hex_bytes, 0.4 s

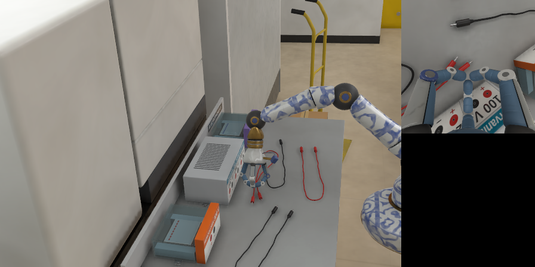R 122 1050 1538, -9 92 -39, -94 -21 -26, 8, tips 0 -13 133, 11 6 133, -11 6 132. Base. Camera 1109, -3 47 88, 100 7 0

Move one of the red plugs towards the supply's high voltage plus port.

80C8067ED800800800EB98007EC8058178177FE7E980A7FE800800800
